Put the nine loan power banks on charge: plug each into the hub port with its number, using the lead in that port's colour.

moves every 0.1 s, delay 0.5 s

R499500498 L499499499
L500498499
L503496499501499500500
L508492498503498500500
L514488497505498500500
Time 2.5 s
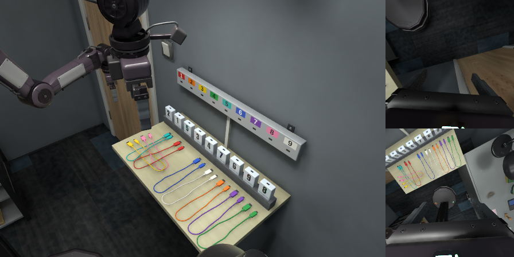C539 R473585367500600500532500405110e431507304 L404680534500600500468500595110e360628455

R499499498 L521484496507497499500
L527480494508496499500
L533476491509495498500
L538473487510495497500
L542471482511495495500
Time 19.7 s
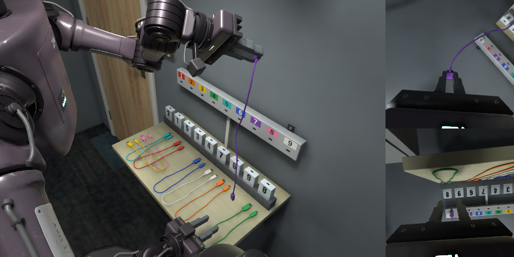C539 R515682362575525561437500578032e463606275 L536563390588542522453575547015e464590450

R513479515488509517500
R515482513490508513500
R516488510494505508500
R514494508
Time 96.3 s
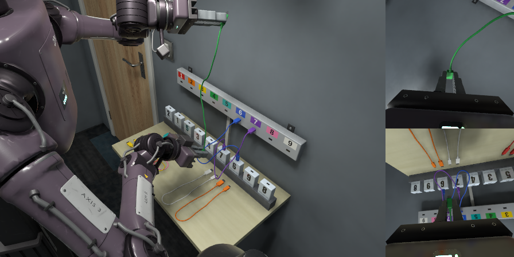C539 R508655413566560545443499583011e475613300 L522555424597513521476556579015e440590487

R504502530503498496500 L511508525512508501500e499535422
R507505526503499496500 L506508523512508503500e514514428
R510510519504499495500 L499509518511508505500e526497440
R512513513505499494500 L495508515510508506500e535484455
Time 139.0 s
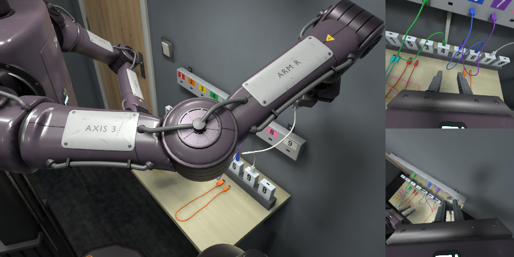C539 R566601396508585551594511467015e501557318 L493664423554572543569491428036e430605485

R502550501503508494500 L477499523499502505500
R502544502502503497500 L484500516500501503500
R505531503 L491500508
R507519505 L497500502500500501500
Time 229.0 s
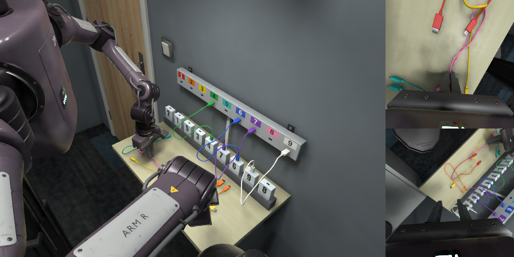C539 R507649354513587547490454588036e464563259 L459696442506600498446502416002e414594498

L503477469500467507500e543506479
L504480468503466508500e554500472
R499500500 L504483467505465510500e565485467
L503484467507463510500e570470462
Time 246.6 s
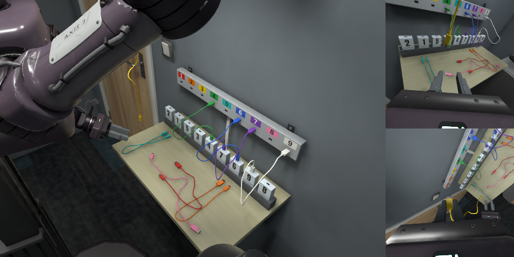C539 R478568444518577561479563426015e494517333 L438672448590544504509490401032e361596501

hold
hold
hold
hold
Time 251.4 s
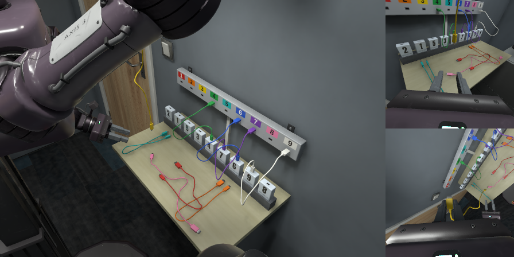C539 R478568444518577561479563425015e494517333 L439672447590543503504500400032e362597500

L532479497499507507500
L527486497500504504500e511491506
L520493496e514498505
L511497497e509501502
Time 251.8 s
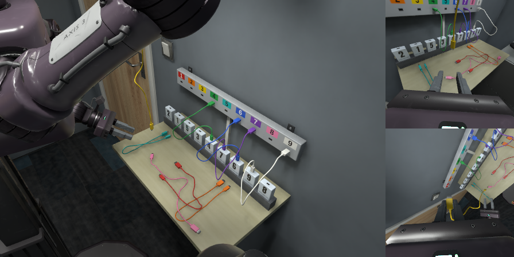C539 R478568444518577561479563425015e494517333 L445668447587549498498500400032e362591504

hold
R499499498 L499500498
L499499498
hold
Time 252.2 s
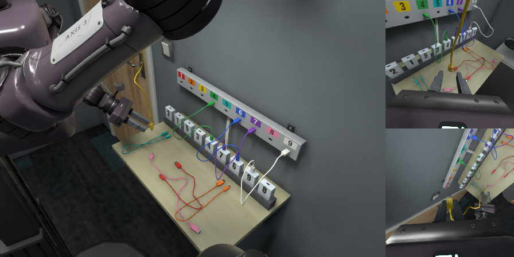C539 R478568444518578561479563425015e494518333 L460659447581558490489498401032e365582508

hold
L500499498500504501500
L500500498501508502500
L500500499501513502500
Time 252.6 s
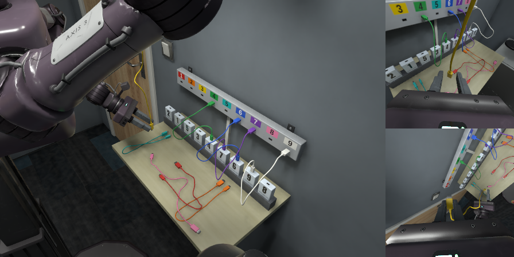C539 R478568444518578561479563425015e494518333 L462659446581558490489498401032e366582508

L499499499501517502500
L498499499501518502500
L499499499500518502500
L499500499500515501500
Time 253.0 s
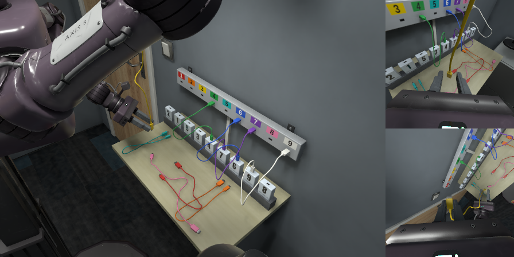C539 R478568444518578561479563425015e494518333 L462659446579559486484499401032e365580508

L500499499500510500500
L500499498500505500500
hold
hold
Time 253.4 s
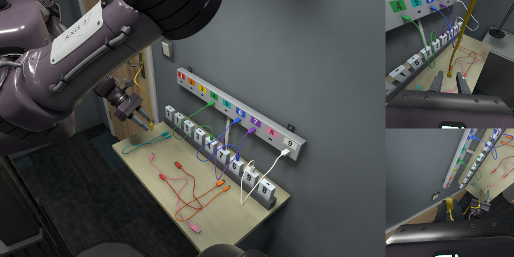C539 R478568444518578561479563425015e494518333 L462658446573561469462499408032e362575509

hold
L502499497500501500500
L504499495500501500468
hold
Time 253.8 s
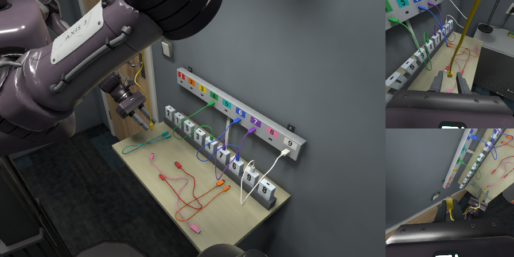C539 R478568444518578561479563425015e494518333 L462658447568562460450499413032e362573509

hold
hold
hold
hold
hold
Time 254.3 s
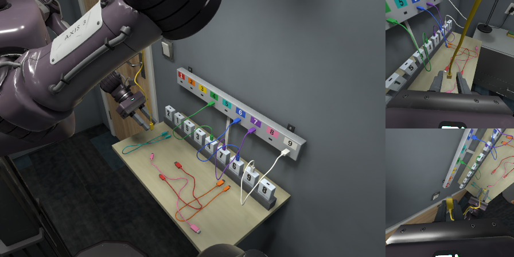C539 R478568444518578561479563425015e494518333 L463658445567562459449498414032e364574510

hold
hold
hold
R501500499501504504500
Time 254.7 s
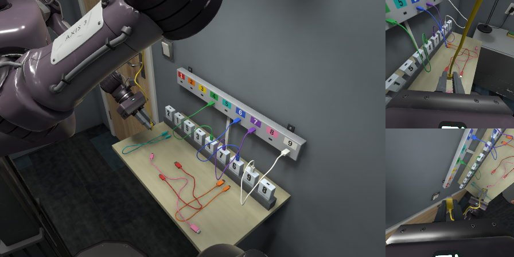C539 R478568444518578561479563425015e494518333 L463658446567562459449498414012e364574510

R503501499503510509500
R506501499504516515500
R509501500505520521500
R511502501506524525500
R512503501506528528500
R513503501505529529500
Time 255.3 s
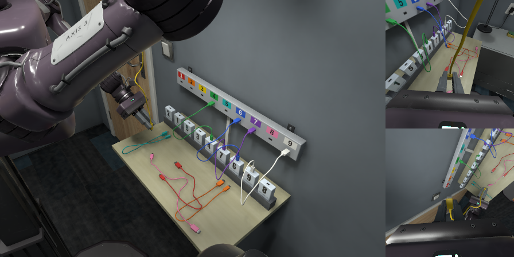C539 R478568444517578561470563428015e495519333 L463658446567562459449498414011e364574510

R512502501504529529500 L500499499
R511501501503529529500 L503495499501498501500
R512501501503530530500 L507492499502494502500
R513500500502530530500e505512499 L513492499503487504500
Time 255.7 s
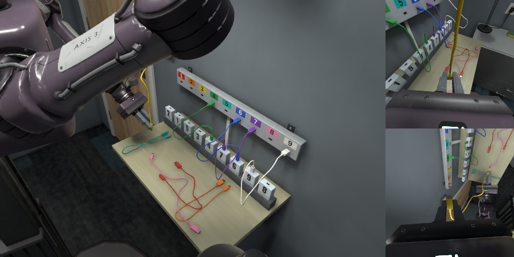C539 R483569445511578562432552448015e498523332 L463658446567562459449498414011e364574510

R513498500501529530500e504510500 L519495499504480505500
R513495501501529530500 L524495499505475505500
R512493501500530530500 L526494500505472504500
R512490501499529530500 L526493500503471504500
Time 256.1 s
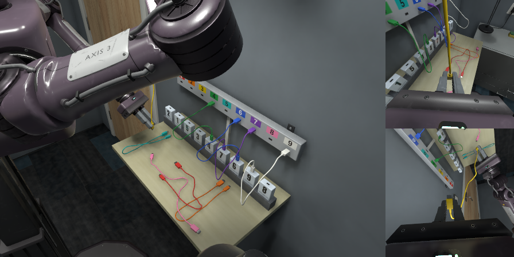C539 R489570446503578563401509494015e502532332 L465657446568563463453499412011e364574510

R511488501499528529500 L524493501502471503500
R510489501498525526500 L520493501501473502500
R508491500498522522500 L516492501499476502500e528545475
R507492501498521521500 L516492502499477501500e519559461
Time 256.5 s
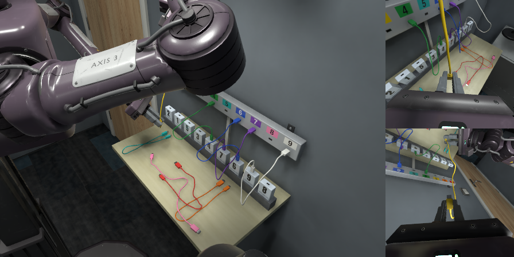C539 R495569447496577564414465537015e503536332 L475654446571570492487502401011e377581510

R508495501497524525500e500500505 L521495506499473500500e515568446
R511499501496527529500e500500504 L525501510499471499500e519551449
R513506501495528530500e502507505 L529513516500478497500e532504484
R513514502494528531500e504514507 L533524521503488495500e543466515
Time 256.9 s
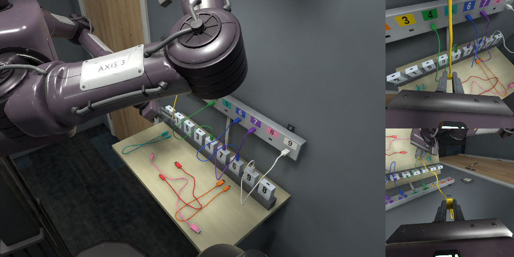C539 R500565448490576564454439565015e504538334 L485651447566572520526503403011e394596503

R513518504494528531500 L532528526504495495500
R512519504493527531500 L525528524502499496500
R510516502492527530500e502510506 L516523517501500497500
R508513501491526529500e501505506 L507517509
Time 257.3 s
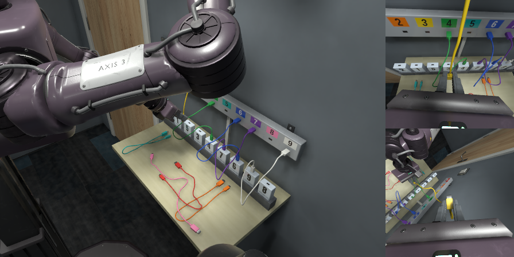C539 R505565449484574565510436576015e505540336 L496652451556572542560500420011e403614486

R507509500492523526500e501506508 L501508502
R507507501493519522500 L499502500
R506504501495514516500
R504503501497509510500
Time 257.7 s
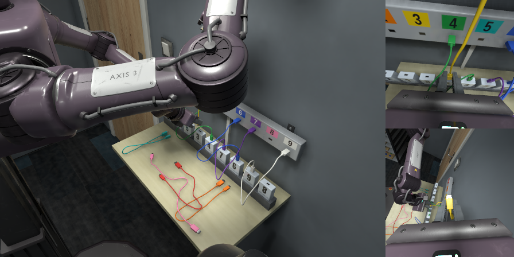C539 R511572451477572565560458568015e506546337 L507663460558566548564500423011e415600492

R501501500498505505500e500498503
hold
hold
R497499499
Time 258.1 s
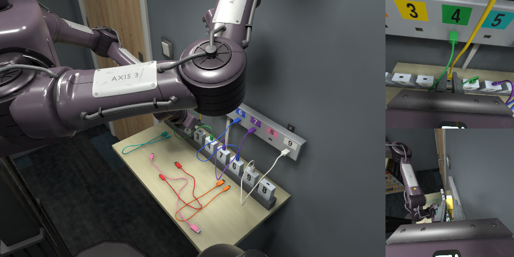C539 R515576451471570565589495545015e507550340 L509667461558566548563500423011e418597492

hold
hold
R498500500
L499499501
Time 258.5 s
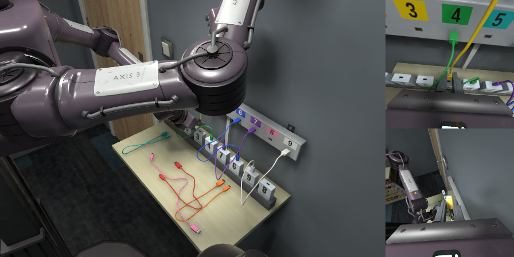C539 R516577452471570565591500541015e507549340 L509667461558566548563500423011e418596492

R497499500
L498499500
hold
hold
hold
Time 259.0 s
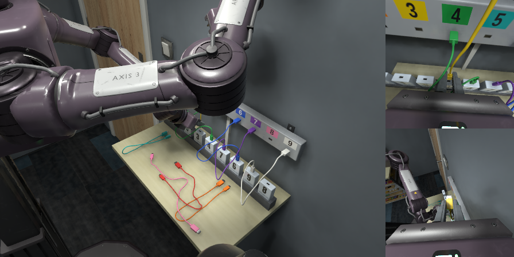C539 R516577452471570565591500541015e507549340 L509667461558566548563500423011e418596492

hold
hold
L499504499502501498500
L499509498504501496500
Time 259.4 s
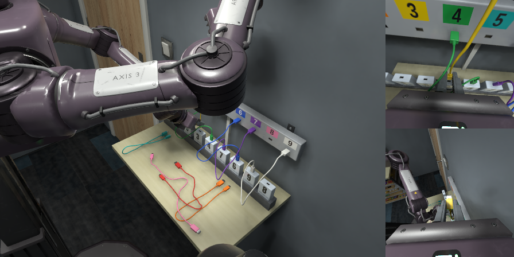C539 R515577452471570565591500541015e507549340 L508667462558566548563500423011e418596492

L499508499503500497500
L499504500
hold
hold
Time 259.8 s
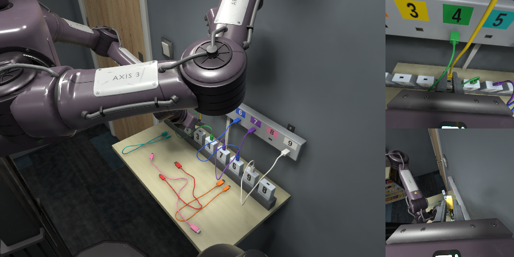C539 R516577452471570565591500541015e507549340 L509667462558566548563500423011e419595492

hold
hold
L499500499
hold
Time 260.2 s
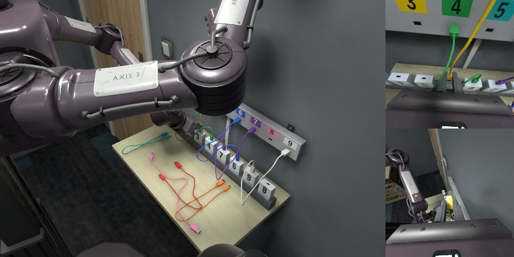C539 R516577452471570565591500541015e507549340 L509670461561562550563500422011e422594492

L499501499500500499500
L498502500
L498502500
L498503500
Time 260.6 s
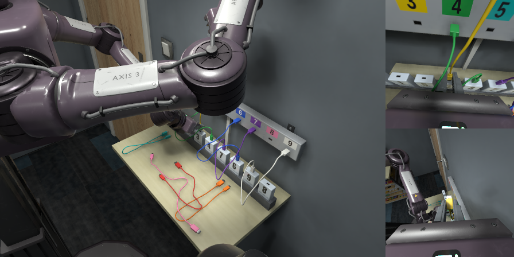C539 R515577452471570565591500541015e507549340 L509670461561562550563500422011e422594492

L499504500
L499506500
R499500500 L499508500
L499510500
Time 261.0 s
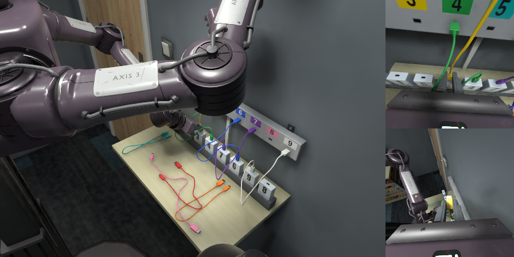C539 R516577452471570565591500541015e507549340 L508671461561561550563500422011e422593491

hold
hold
hold
hold
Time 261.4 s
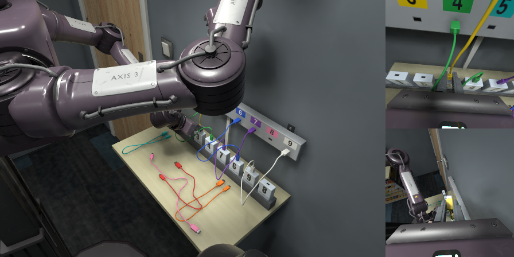C539 R515576452471570565591500541015e507549340 L508672461562561550563500423011e423593491

L499508499
L499510500
L499512500
L499513500
L499510500
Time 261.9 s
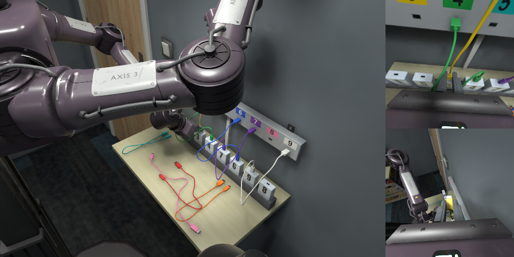C539 R515577452471570565591500541015e507549340 L508673461562561550563500423011e423593490

L499507500
L499504500
L499502500
hold
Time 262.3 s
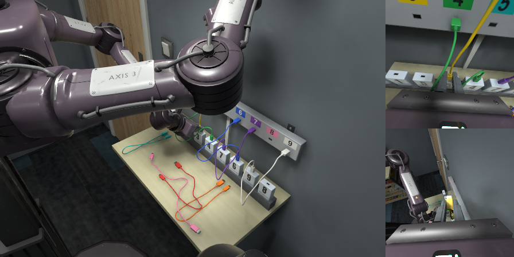C539 R515576452471570565591500541015e507549340 L508673461562560551564500423011e424593490

hold
hold
hold
hold
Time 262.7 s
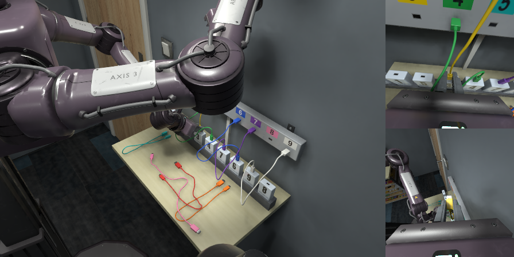C539 R516577452471570565591500541015e507549340 L509673461561561550563500423011e423593491

L499502499500500501513
hold
hold
hold
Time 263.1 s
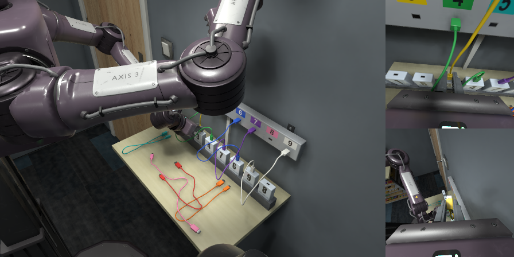C539 R515577452471570565591500541015e507549340 L508673461561561550563500422011e423593491

hold
hold
L498497499
L493492496
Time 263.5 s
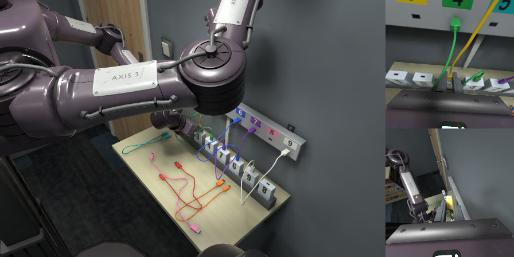C539 R515577452471570565591500541015e507549340 L508673461561562550563500423015e423594491

L488486491
L483478487499500501500
L479471483498500502500
L475464480497500503500
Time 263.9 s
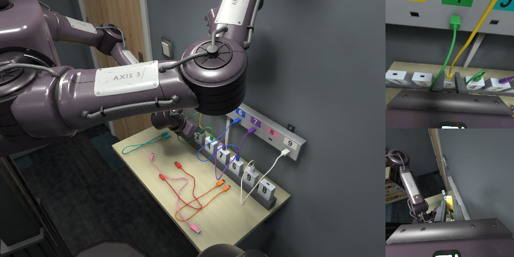C539 R516577452471570565591500541015e507549340 L508673461561562550563500423024e423594491

R498501500 L470462481494500503500
R496506502497504501500 L460471490488499501500
R493512504494508502500 L452484499482499498512
R490518507491510503500 L454496505481499495500e446482527
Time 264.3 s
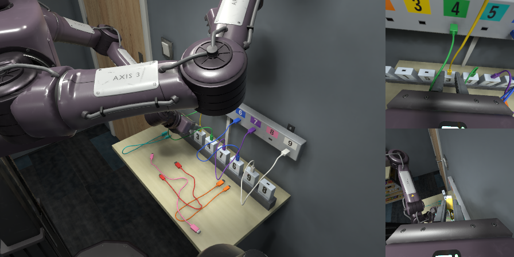C539 R516577452471570565591500541015e507549340 L502664456560564549563500422024e416597493

R490521509490512503500 L460505509481499494500e459453538
R491523510490514502500e498496514 L464510511481498495500e461444535
R491525509490516502500e498493514 L465511511483498495500e458451522
R490526508489518502500e497496518 L465510510485498494500
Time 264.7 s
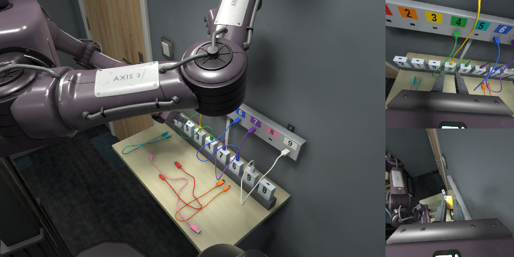C539 R515579452473572564593503535015e507550341 L486652450559572537563487424024e393609494

R489527508489519502500e497501523 L465509510487497492500
R488529511490521501500e495498525 L462508511490496490500
R488533513490524501500e492496531 L461508514493495488500
R489536516491527499500 L462507516497494487500
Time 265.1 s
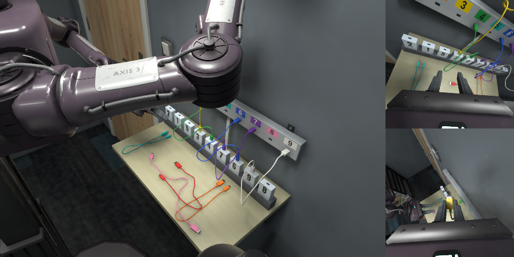C539 R511590457483581556598511514015e506549347 L469655455564575518563462432036e374588507

R489540519492530498500 L464505516502494485500
R489543521494531497500 L470503514504494486500
R489544522496531495500 L478502509504495490500
R490545519498528494500 L487501504503497494500
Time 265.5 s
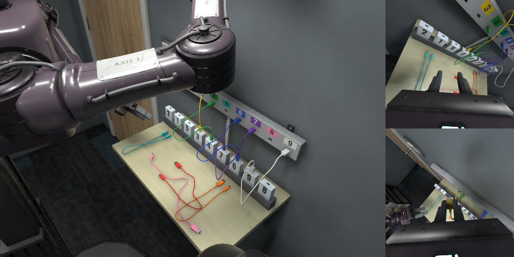C539 R506603463498589546597513480015e504548357 L453659461573567510560443443036e357577507

R493546514499521495500 L495500500501498497500
R497545508500513497500
R501541502
R504533500
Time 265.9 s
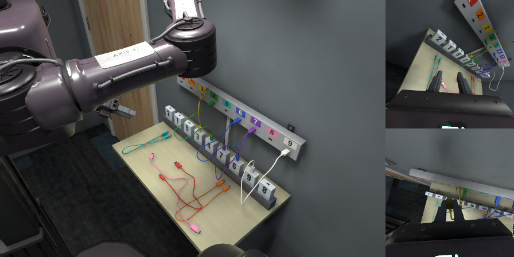C539 R501622473520592532578505438015e496554377 L439661467583552518553435445036e353579505

R506522503 L500499498
R505511504
hold
R499500499
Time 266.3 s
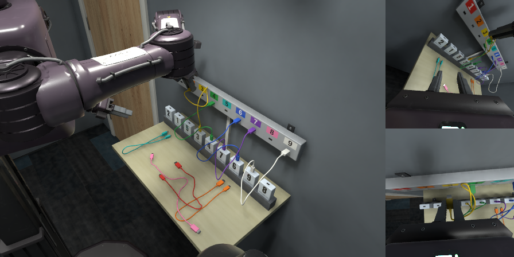C539 R499640478531592525563500422015e489562387 L438661468584550520552434446036e353581504

R499499498
hold
hold
hold
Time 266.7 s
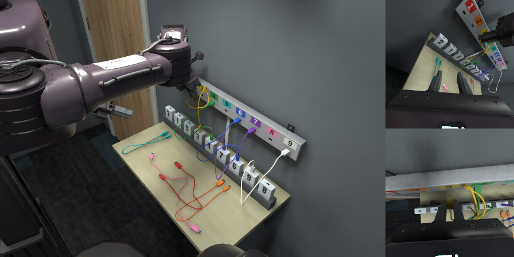C539 R502649479531591526563500422015e487568389 L438661468584550520552434446036e353581504

hold
hold
R500499497 L500499498
L500499497
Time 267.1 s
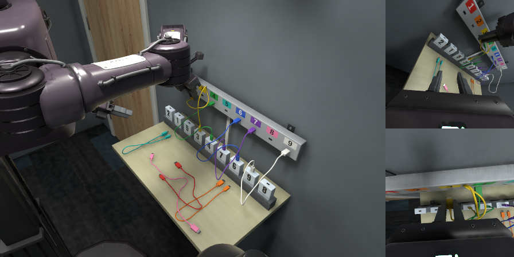C539 R502649479531591526563500423015e487568389 L438661468584550520552434446036e353581504

hold
hold
hold
R503499500
R507499501500500499500
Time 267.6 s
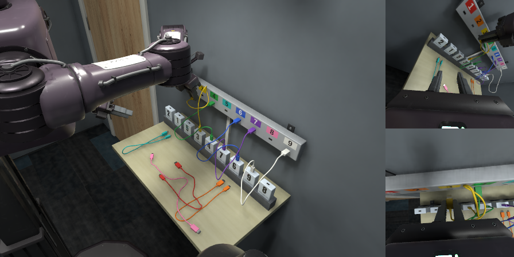C539 R502649479531591526563500423015e487568389 L438661468584550520552434446036e353581504

R507499501
R503499501
hold
hold
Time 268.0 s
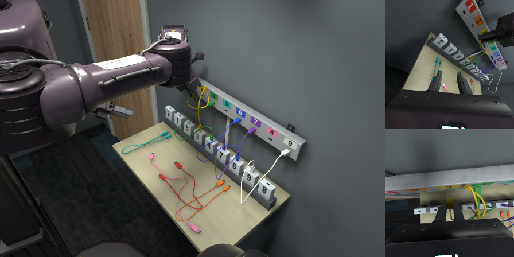C539 R503648479531591526563500422015e487568389 L438661467584550520552434446036e353581504

hold
R500499498
hold
R500500499
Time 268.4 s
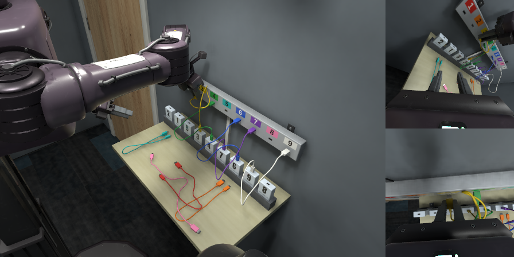C539 R505648481532591526563500422015e486568390 L438661467584550520552434446036e353581504

R501500499501501500500
R502500499
R502499500
R503499501
R504499502
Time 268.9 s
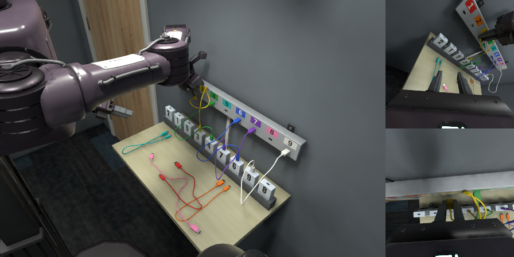C539 R505649481532591526563500423015e486568390 L438661467584550520552434446036e353581504

R505499503 L500500499
R507499504
hold
R505499502501500499500
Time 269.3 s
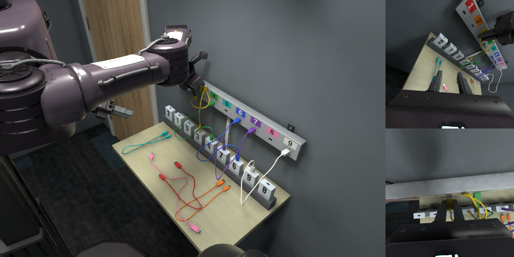C539 R506649481532591526563500422015e485568391 L438661467584550520552434446036e353581504

hold
hold
R505499502
R507499503
